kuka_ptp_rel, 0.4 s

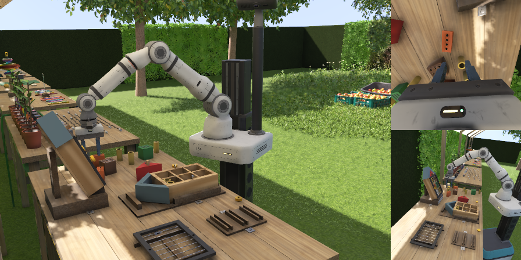R joints 31 44 83 0 54 -88, 596 -315 117, -1 1 -100, 84 -54 -1, 45. Torso joints 496. Base. Camera 1599 877 594, -81 -53 -25, -54 84 -2

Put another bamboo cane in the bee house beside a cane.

PTP_REL {A1 1.89, A2 3.09, A3 -3.01, A4 -0.46, A5 -0.08, A6 -1.19}
